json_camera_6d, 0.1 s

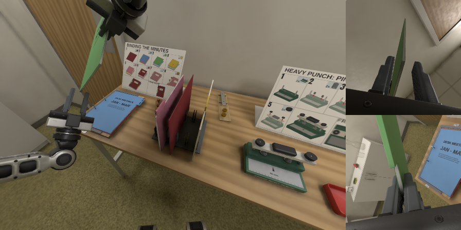R -186 -227 337, -72 5 69, 69 22 69, 5. L -318 -72 415, 10 -97 21, -69 -22 -69, 29. Base. Camera 491, 0 -71 -71
{"right": {"position": [-0.186, -0.227, 0.337], "rotation": [0.121, -0.973, 0.194, 0.685, 0.223, 0.693], "gripper": 0.005}, "left": {"position": [-0.318, -0.072, 0.415], "rotation": [-0.720, 0.069, 0.691, -0.687, -0.220, -0.693], "gripper": 0.029}, "base": [0.000, 0.000, 0.000]}

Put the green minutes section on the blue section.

{"right": {"position": [-0.186, -0.227, 0.336], "rotation": [0.123, -0.974, 0.191, 0.682, 0.223, 0.697], "gripper": 0.000}, "left": {"position": [-0.310, -0.092, 0.415], "rotation": [-0.726, 0.208, 0.655, -0.688, -0.222, -0.691], "gripper": 0.025}, "base": [0.000, 0.000, 0.000]}
